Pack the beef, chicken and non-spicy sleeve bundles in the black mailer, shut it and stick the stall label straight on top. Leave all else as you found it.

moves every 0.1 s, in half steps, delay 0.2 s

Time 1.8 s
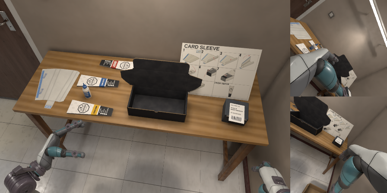C553 R597717303501600500528500596119t521486652i530630654m506630655e630642171 L429696347598498521521494402119t521513652i530370654m506370654e364796254

hold
Li499500500m500502500
Li497500500m500524498
Li494500500m500554482
Li493500499m502567454
Lm503549448
Lm502522462
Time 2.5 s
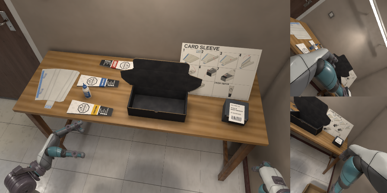C553 R597717303501600500528500596119t521486652i530630654m506630655e630642171 L429696347598498521521494402103t521514652i526371653m505411645e364796254

hold
Lm500502492
Lm500500494
Ri499500500m500498500
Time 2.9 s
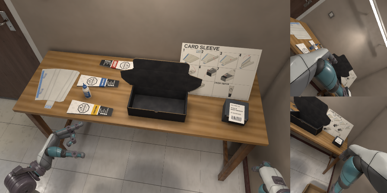C553 R597717303501600500528500596119t521486652i530630654m506630655e630642171 L429696347598498521521494402083t521514652i522375654m508446598e364796254

Ri497500500m500476498
Ri494500500m501446482
Ri493500499m502433454
Rm502451448
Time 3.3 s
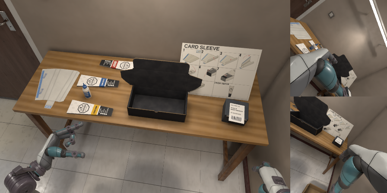C553 R597717303501600500528500596116t521486652i528629654m506616654e630642171 L429696347598498521521494402083t521514652i522375654m508446593e364796254

Rm502478462
hold
Rm501498492
Rm500500494
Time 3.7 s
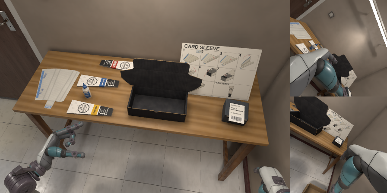C553 R597717303501600500528500596084t521486652i522626654m508555600e630642171 L429696347598498521521494402083t521514652i522375654m508446593e364796254

Rm500500496 B501501500
B503504499
B506508498
B509512497
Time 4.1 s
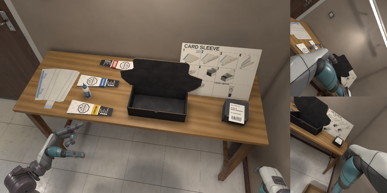C553 R596717303501600500528500596083t521486652i522625654m509554593e630642172 L429696347598498521521494402083t521514652i522375654m508446593e364796254

B512516496
B515520495
B517523494
B519527494
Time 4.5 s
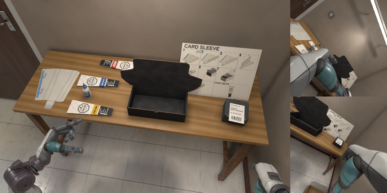C553 R594717307501600500529500596083t521486652i522625654m509554593e627642175 L426696353598498520520494402083t521514652i522375654m508446593e361796259

B522530493
B524532492
B526534492
B527536492
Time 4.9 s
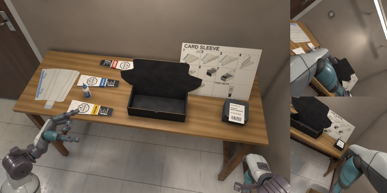C553 R587717316501600500531500595083t521486652i522625654m509554593e619642183 L421696365598498518518494402083t521514652i522375654m508446593e354796272

B528538491
B529539490
B530540490
B530540490
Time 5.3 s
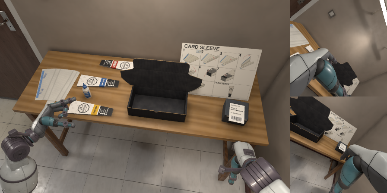C553 R579717328501600500533500594083t521486652i522625654m509554593e607642194 L414696381599498515515494401083t521514652i522375654m508446593e346796289

B530540490
B530539491
B529538491
B527537491
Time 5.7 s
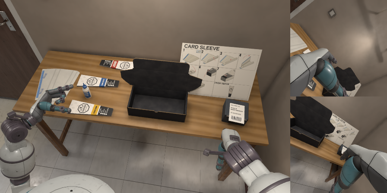C553 R571717341501600500536500593083t521486652i522625654m509554593e595642206 L407696400599498513512494401083t521514652i522375654m508446593e336796310

B526535491
B525533492
B523531493
B521528493
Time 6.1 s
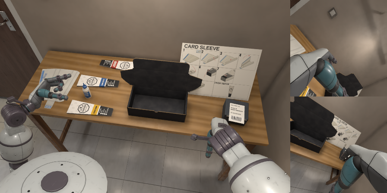C553 R563717354501600500538500592083t521486652i522625654m509554593e584642219 L401696416599498510510494401083t521514652i522375654m508446593e328796329

B518525494
B516521495
B513518496
B511514496
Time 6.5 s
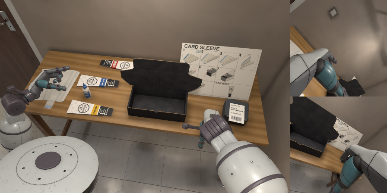C553 R558717364501600500540500592083t521486652i522625654m509554593e576642228 L397696429600498508508494401083t521514652i522375654m508446593e322796343

B507510497
B504506499
hold
hold
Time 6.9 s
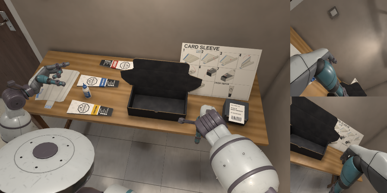C553 R556717368501600499541500591083t521486652i522625654m509554593e572642233 L396696435600498507507494400083t521514652i522375654m508446593e319796351

hold
hold
hold
hold
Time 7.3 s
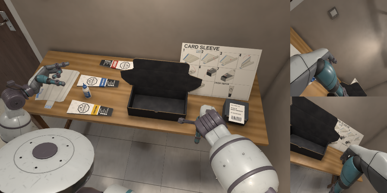C553 R556717368501600500541500591083t521486652i522625654m509554593e571642234 L396696435600498507507494400083t521514652i522375654m508446593e319796351

R500502500 L500502500
Re502494502 Le502498492
Re502488504 Le507494484
Re504484504 Le509490478
Re506482506 Le511490472
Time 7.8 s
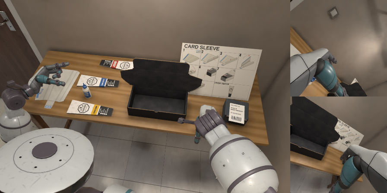C553 R556717368501600500541500591083t521486652i522625654m509554593e571642234 L395696435600498507507494400083t521514652i522375654m508446593e319796351

Re506478506 L500502500e513486470
R500502500e506474508 Le513484466
Re508472508 L500504500e515482462
Re508472510 Le515478460
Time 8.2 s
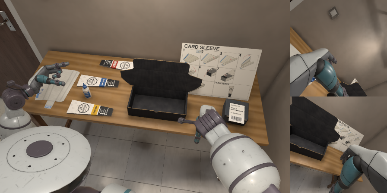C553 R556717368501600500541500591083t521486652i522625654m509554593e572638235 L395696435600498507507494400083t521514652i522375654m508446593e321794346

Re508472510 Le515476460
R498502500e508472510 Le513476462
Re508474510 Le515476464
Re508474510 Le515474464
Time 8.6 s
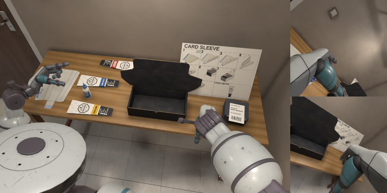C553 R556717368501600500541500591083t521486652i522625654m509554593e574632237 L395696435600498507507494400083t521514652i522375654m508446593e324790338

R500500498e510474510 Le515472464
Re508476508 Le513474466
Re508480508 Le511476472
R500500500e506484508 L500500500e509480478
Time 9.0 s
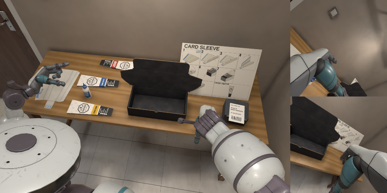C553 R556717368501600500541500591083t521486652i522625654m509554593e575626239 L395696435600498507507494400083t521514652i522375654m508446593e327785331

Re504486506 L500498500e506484486
R500498500 L500498500e504490492
Le502494496
hold
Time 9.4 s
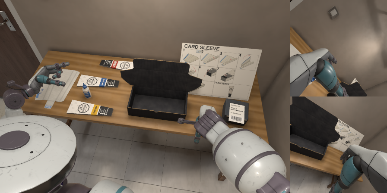C553 R556718368501600500541500591083t521486652i522625654m509554593e577622241 L395696435600498507507494400083t521514652i522375654m508446593e330780326

hold
L502500502
L514504514498494504500
L527512531496486508500
L544516552500478512500
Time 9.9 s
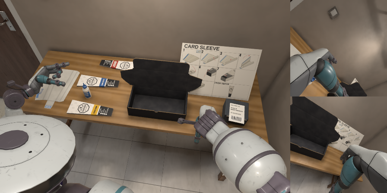C553 R556717368501600500541500591083t521486652i522625654m509554593e577622241 L396696435600498507507494400083t521514652i522375654m508446593e330780325

L554516568507472518500e565512544
L562508574523474525500e564508552
L566500572539482533500
L568500566551492540500
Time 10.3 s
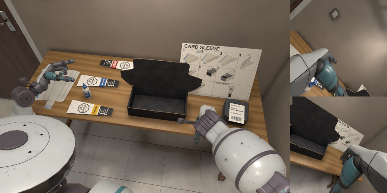C553 R555717368501600500541500591083t521486652i522625654m509554593e577622241 L403700446598506521521495402083t521514652i522375654m508446593e337781332

L566500560557500544500
R498498500 L568508556559506544500
L570512554561510544500
L572520556558516546500
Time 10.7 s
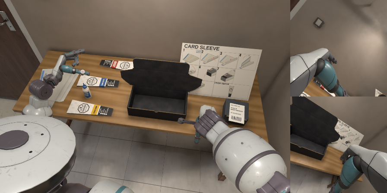C553 R556717368501600500541500591083t521486652i522625654m509554593e577622241 L417701460592523532524533409083t521514652i522375654m508446593e339779343

L570532562552520546500e402406603
L563548576541524543500e426400610
L557562586525528541500e444386618
L541574591497528536500
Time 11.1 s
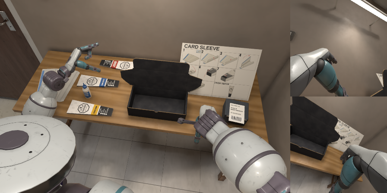C553 R556717368501600500541500591083t521486652i522625654m509554593e577622241 L431705472585539536498570429083t521514652i522375654m508446593e322765361

L519586595469524531500
L501590586445516522500
L495586578433508516500
L500582568432498510500
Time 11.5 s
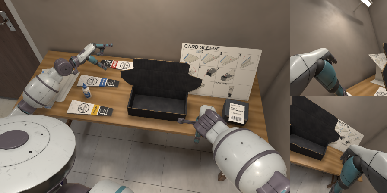C553 R556717368501600500541500591083t521486652i522625654m509554593e577621241 L440722490578559520467566433083t521514652i522375654m508446593e315743384

L508574562438492504500
L516570557448486500500
L524564555460484501500
L528556549470484499500
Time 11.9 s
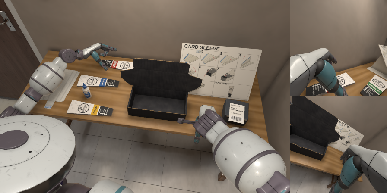C553 R555717368501600500541500591083t521486652i522625654m509554593e577621241 L440739503575566489463527411083t521514652i522375654m508446593e326737396

L531550543478486499500
L529542535484488499500
L523532527490490500500
L513518516496492500500
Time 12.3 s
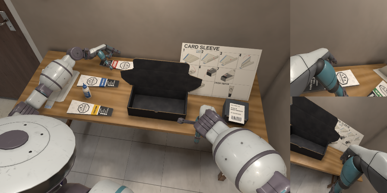C553 R556717368501600500541500591083t521486652i522625654m509554593e577622241 L445751513577560480472505404083t521514652i522375654m508446593e338737402

L504508506
hold
hold
L502510496t500499500i499502500
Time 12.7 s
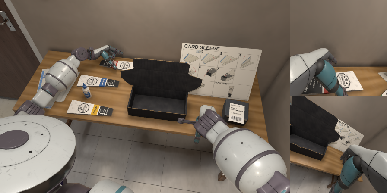C553 R556717368501600500541500591083t521486652i522625654m509554593e577622241 L449756517579559481477500403083t521514652i522375654m508446593e344737403

L504522494t500496501i499505500
L506528492500498500500t500492501i500507500
L504526494t500490501i500506499
L506532494t500489500i500506498
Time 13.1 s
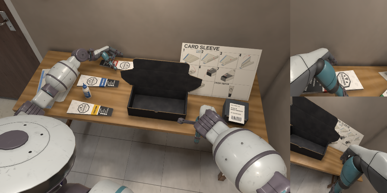C553 R556717368501600500541500591083t521486652i522625654m509554593e577622241 L449758517579559481477500403079t522512652i521380656m508446593e344738403

L506538496t500489500i500506499
L504536498t500489500i500508500e506508496
L500526500t500489500i500509500e502504498
L500522500t498488500i499512500e502502498
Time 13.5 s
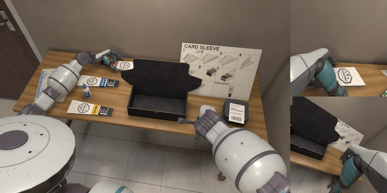C553 R555717368501600500541500591083t521486652i522625654m509554593e577622241 L450764516579559482478500403062t522499653i521389654m508446593e345741401

Lt497487500i499513500
Lt496488500i498513500
Lt496500500i498501500
Lt496494500i499506500m500500499
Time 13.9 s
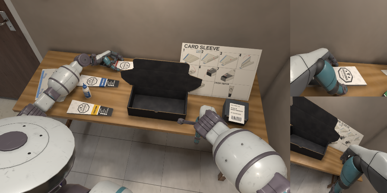C553 R555717368501600500541500591083t521486652i522625654m509554593e577622241 L450765516579558483478502402049t525489653i523395655m508446593e345741401

Lt497488499i500513499m501501496
Lt497483499i500518499
Lm501500496
L500514498t497481498i500519498m500500496
